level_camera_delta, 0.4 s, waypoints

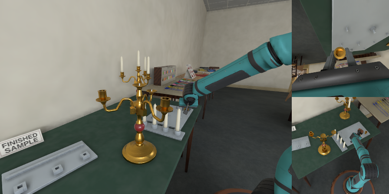R 286 339 870, 14 72 69, -98 0 19, 31. Base. Camera 411, 0 28 96, 100 -1 0

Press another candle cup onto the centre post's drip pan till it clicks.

R423370409458501509490 B500500500
